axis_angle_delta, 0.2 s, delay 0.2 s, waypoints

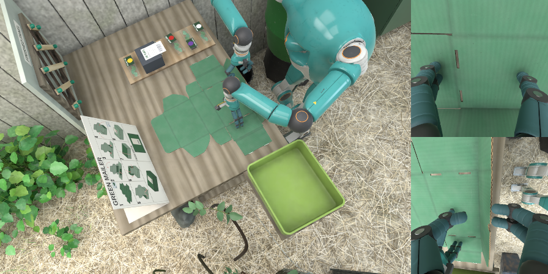R 428 -44 100, 12 0 -99, -99 -2 -12, 37, tips 0 -28 130, 12 26 131, -12 26 131. L 531 83 16, 1 0 -100, -3 -100 0, 126, tips 0 74 145, 12 -73 147, -12 -73 147. Base. Camera 817 658 1254, -9 -39 -92, -89 45 -11

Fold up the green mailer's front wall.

right position: 0.2 -1.8 0.0; gripper: 3.1; thumb: 0.0 0.3 -0.1; index: 0.0 -0.2 0.0; middle: 0.0 -0.3 0.0
left position: 0.5 0.9 5.0; rotation: 0.05 0.94 -0.35 0.6; gripper: 10.5; thumb: 0.0 -1.3 0.0; index: 0.0 1.3 0.0; middle: 0.0 1.3 0.0
base: 0.0 0.0 0.0
